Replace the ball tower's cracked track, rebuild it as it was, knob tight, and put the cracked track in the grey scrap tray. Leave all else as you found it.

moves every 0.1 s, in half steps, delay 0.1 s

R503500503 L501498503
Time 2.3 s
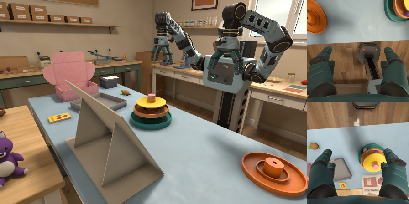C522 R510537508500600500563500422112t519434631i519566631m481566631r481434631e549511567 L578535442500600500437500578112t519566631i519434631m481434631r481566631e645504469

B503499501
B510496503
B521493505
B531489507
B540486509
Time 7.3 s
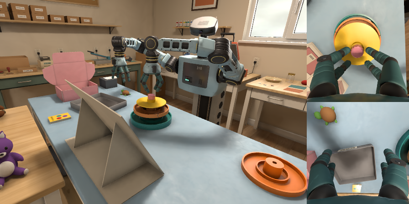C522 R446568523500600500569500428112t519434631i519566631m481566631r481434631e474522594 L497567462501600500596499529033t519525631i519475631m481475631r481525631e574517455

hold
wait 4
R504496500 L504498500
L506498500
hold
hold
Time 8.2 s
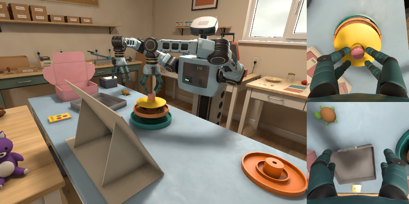C522 R446568523500600500569500428112t519434631i519566631m481566631r481434631e474522594 L497568463500600500597500525033t519525631i519475631m481475631r481525631e573518455

R504498501
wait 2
L501518496500510500500
L501534492500518500500t500495500i500506500m500506500r500494500
L499546491500526500500
L500544494499526502500t500495500i500506500m500506500r500494500
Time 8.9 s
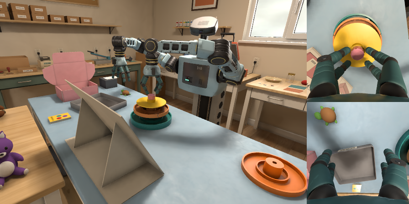C522 R447568523500600500569500428112t519434631i519566631m481566631r481434631e474522594 L497570462501600500598499521031t519524631i519476631m481476631r481524631e573519454

L503532497499520502500t500495500i500506500m500506500r500494500
Lt500495500i500506500m500506500r500494500
Lt500498500i500506500m500506500r500494500
Lt500501500i500501500m500506500r500500499
Lm500506500
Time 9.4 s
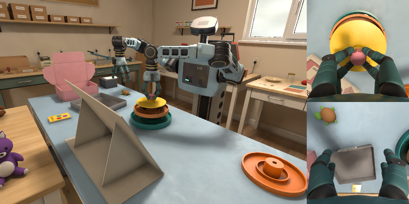C522 R447568523500600500569500428112t519434631i519566631m481566631r481434631e474522594 L497576462500600500600500509016t519517631i519484632m481485631r481516632e574522452

Lt500497499i500505498m500503498r500495498
L502500501t500493498i500510496m500506497r500489497
Lt500490497i500514495m500510495r500484495
Lt500491497i500515494m500511495r500485495
hold
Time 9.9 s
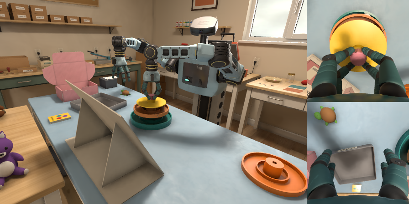C522 R447568523500600500569500428112t519434631i519566631m481566631r481434631e474522594 L497576461500600500600500509013t519515631i519485631m481489631r481514631e573522452

hold
L502498501500456500500e499490508
L502498501500410500500
L502498501500372500500
L502498501500356500500e500482517
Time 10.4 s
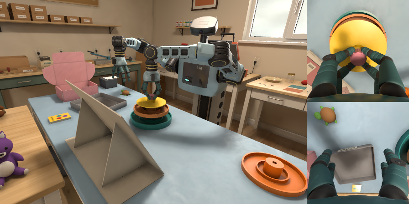C522 R447568523500600500569500428112t519434631i519566631m481566631r481434631e474522594 L497576461500600500594500534012t519514630i519486631m481490630r481514631e573520453

L502498501499350502500
L502498501499348502500e500476522
L502498501499346502500
L499498502499346502500
L499498502499346502500e497478526
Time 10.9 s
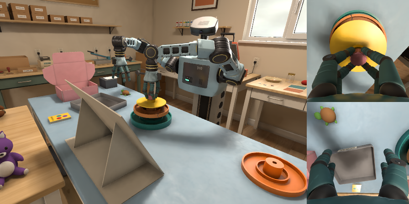C522 R447568523500600500569500428112t519434631i519566631m481566631r481434631e474522594 L498576461500600500532500595012t519514630i519486631m481490630r481514631e574516456

L500498500499348502500
L500498500500348500500
L498498499500346500500e496490516
L498498499500346500500e495498507
L498498499497346501500
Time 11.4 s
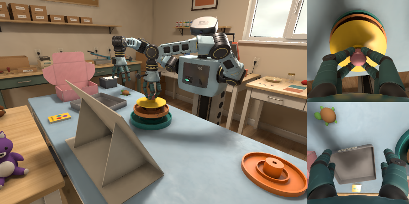C522 R447568523500600500569500428112t519434631i519566631m481566631r481434631e474522594 L498576462500600500436500577011t519514630i519486631m481489630r481513631e574512460

L499498497497348501500e497502501
L499498497497348501500e496504499
L501498498500346500500
L501498496500346500500e497506497
L501498496500346500500
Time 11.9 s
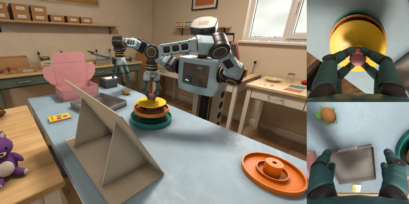C522 R447568523500600500569500428112t519434631i519566631m481566631r481434631e474522594 L497575462500600500401500486011t519513630i519486631m481489630r481513631e574512461

L501498496500346500500e496506499
L501498496498346499500e496504500
L501498496498346499500e496506499
L503498499498348499500e497506497
L503498499500348500500
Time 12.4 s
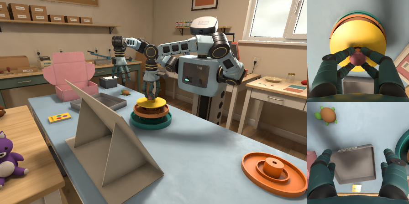C522 R447568523500600500569500428112t519434631i519566631m481566631r481434631e474522594 L497575462501600500461500408011t519513630i519486631m481489630r481513631e573512461

L503498499500348500500e499504497
L503498499500346500500
L503498499500346500500
L503498499500354500500
L503498499500392500500
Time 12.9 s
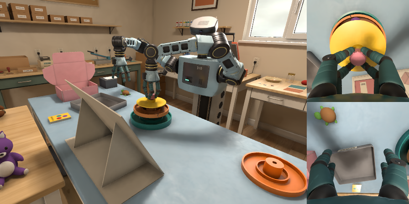C522 R447568523500600500569500428112t519434631i519566631m481566631r481434631e474522594 L497575462501600500558500419011t519513630i519486631m481489630r481513631e573512462

hold
hold
hold
hold
hold
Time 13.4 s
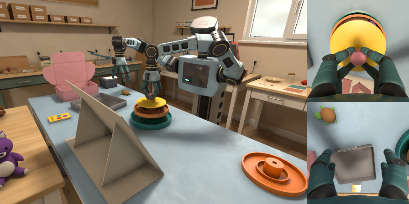C522 R447568523500600500569500428112t519434631i519566631m481566631r481434631e474522594 L497575461500600501589500454011t519513630i519486631m481489630r481513631e573510464

Lt499495498i501511496m501508497r501491496
L502498501500502500500t500498499i500504499m500503499r500497499
L502498501500504500500t500501500i500499500m500499500r500501500
L502498501500514500500t500503500i500497500m500497500r500503500
L504500500500550500500t500505500i500495500m500495500r500504500
L504500500500590500500t499509500i500491499m500488500r500509499
L504500500500622500500t499509501i500493500r500509500
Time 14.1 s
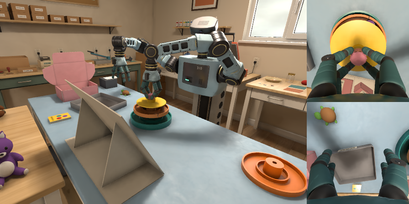C522 R446568523500600500569500428112t519434631i519566631m481566631r481434631e474522594 L497575462501600500585500447018t519517630i519483631m481487630r481516631e573511463

L504500500500638500500t499505501i500496500r500506500
L502498501500644500500t500500501m500497500r500502500
L502498501500646500500t500498500
L502498501502646501500r500499500
L504500500502646501500
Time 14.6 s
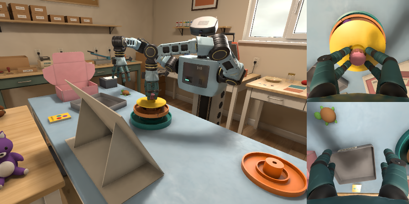C522 R446568523500600500569500428112t519434631i519566631m481566631r481434631e474522594 L497575462501600500513500401031t519524631i519477631m481477631r481524631e573514458

L504500500502646501500
L504500500500646500500
L503500499499646502500e497520486
L502498501499646502500
L503498499500648500500
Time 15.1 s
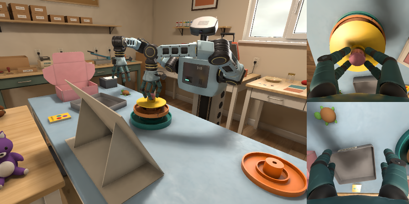C522 R447568523500600500569500428112t519434631i519566631m481566631r481434631e474522594 L497575462501600500425500433030t519523631i519477631m481477631r481523631e573519454

L504498501500648500500
L503500499500648500500
L504500500500646500500
L503500499500646500500e497518490
L504498500502646501500
